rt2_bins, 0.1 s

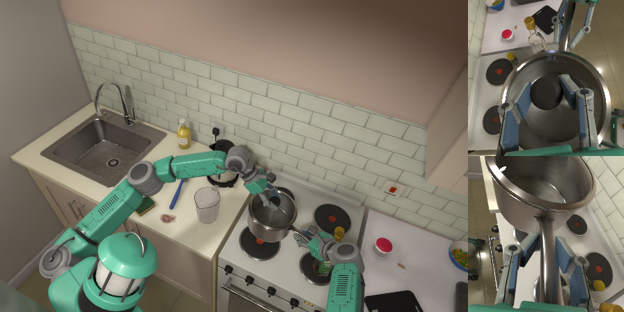R 645 -204 335, 22 78 -58, 97 -18 14, 21. L 650 -79 400, 27 -68 -69, -93 -36 -1, 37. Base. Camera 54 -380 1265, 54 46 -71, 69 -73 5

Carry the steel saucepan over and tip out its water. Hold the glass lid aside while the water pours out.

0 128 128 128 128 128 128 255 128 129 128 128 128 128 254 128 126 128
